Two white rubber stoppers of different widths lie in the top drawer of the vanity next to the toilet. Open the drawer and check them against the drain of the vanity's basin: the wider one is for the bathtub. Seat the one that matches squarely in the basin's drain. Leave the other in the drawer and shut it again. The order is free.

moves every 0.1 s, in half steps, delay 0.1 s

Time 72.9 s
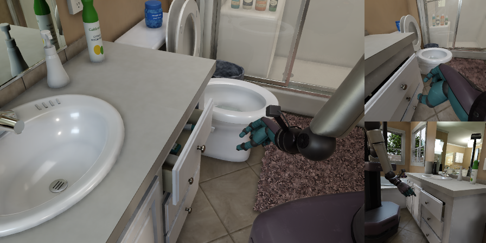C538 R544646408431568524531498595021t515521625i515572625m506544574r490540566l479539560e605533372

R496588500503514526500
R496556500503508516500
R498530500502504508500
hold
hold
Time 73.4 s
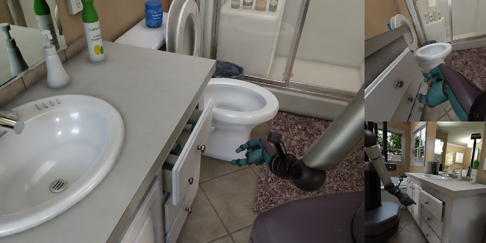C538 R543657409425559530537500593021t515521625i515572625m506544574r490540566l479539560e610550373

R500500498
hold
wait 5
R490498503
R478500509
R453502520
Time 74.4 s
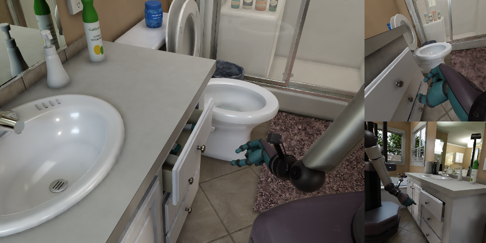C538 R542658409425559530537500593021t515521625i515572625m506544574r490540566l479539560e609551374

R430506530
R408506539
R400508543
R408508537
R424506530
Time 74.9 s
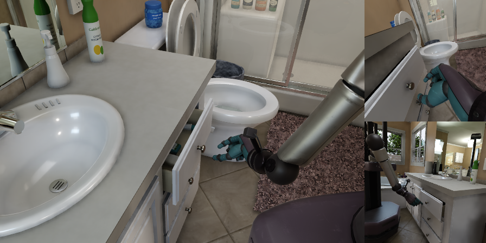C538 R527659416425559530537500593021t515521625i515572625m506544574r490540566l479539560e598554378

R445504523
R459502516
R474502509
hold
hold
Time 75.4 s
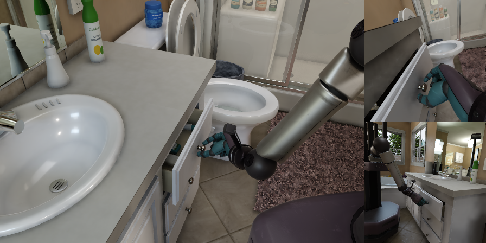C538 R518660420425559530537500593021t515521625i515572625m506544574r490540566l479539560e592556380

hold
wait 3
R500498500t501506500i500495500
R498498502
Rt500506500i499495500
Rt500505500i500495500
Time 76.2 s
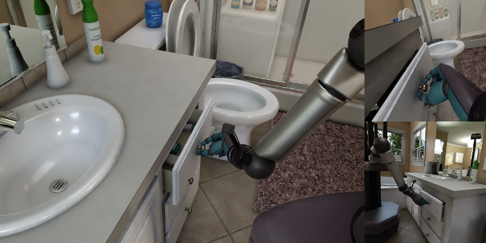C538 R518660420425559530537500593014t515527625i515568626m506544574r490540566l479539560e591556380

Rt500505500i500494500
Rt500505500i500494500
Rt500505500i500494500
Rt501501500i501494500
Rt501509497i501491497r500500499l500500499
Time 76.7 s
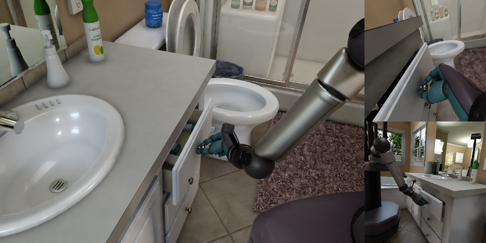C538 R518660420425559530537500593006t514531625i515561626m506544574r490540566l479539560e591556380

Rt503524491i504478491m500500497r500500497l501500497
Rt503526489i504477489
Rt503519494i503484494m500500497r500500497l501501497
Rt501520493i501483493m500500497r500500497l501500497
R498494500t499524490i499481491m500500497r500500497l500500498
